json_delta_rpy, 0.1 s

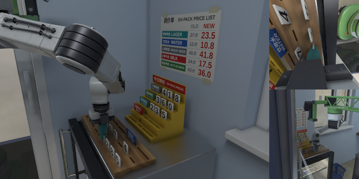R 651 -21 52, 0 0 -100, -100 -6 0, 4. Base. Camera 490 -752 492, 37 88 -30, 92 -40 -1

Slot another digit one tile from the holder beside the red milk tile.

{"arm": {"position": {"x": 0.1, "y": 0.0, "z": 4.4}, "grip": 0.00}}
